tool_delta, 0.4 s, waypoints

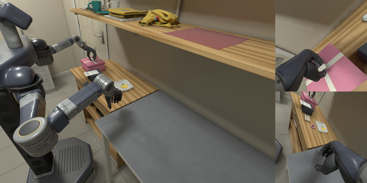R -131 547 661, 0 100 0, 16 0 99, 35, tips 15 21 125, 21 72 125, 4 72 125, -13 72 122, -28 74 109. L -426 582 1387, 1 100 1, -85 1 -52, 15, tips 15 -29 124, 21 -60 125, 4 -58 125, -13 -57 122, -28 -90 109. Base. Camera 1495, 2 57 82, 100 -4 0

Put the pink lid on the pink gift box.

R500500500500500500501t500500500i500500500m500501500l500500499 L501500509500500500486t498484496i500508497m500507497r500502500l501500500 B500500500
